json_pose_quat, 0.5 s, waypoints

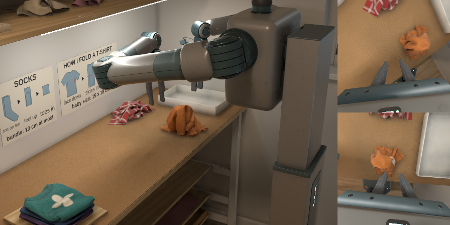R 449 -348 183, 3 8 -100, -10 -99 -8, 42. L 522 -118 183, -4 -9 -100, -48 -87 10, 41. Base. Camera -457 1507 892, 46 -81 -37, -87 -49 -1
{"right": {"position": [0.449, -0.348, 0.183], "rotation": [0.039, -0.998, 0.051, -0.011], "gripper": 0.042}, "left": {"position": [0.522, -0.118, 0.183], "rotation": [0.048, 0.968, -0.247, -0.009], "gripper": 0.041}, "base": [0.000, 0.000, 0.000]}

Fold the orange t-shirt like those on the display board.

{"right": {"position": [0.469, -0.370, 0.166], "rotation": [0.068, -0.969, 0.235, -0.022]}, "left": {"position": [0.553, -0.182, 0.166], "rotation": [0.089, 0.895, -0.437, -0.008]}}
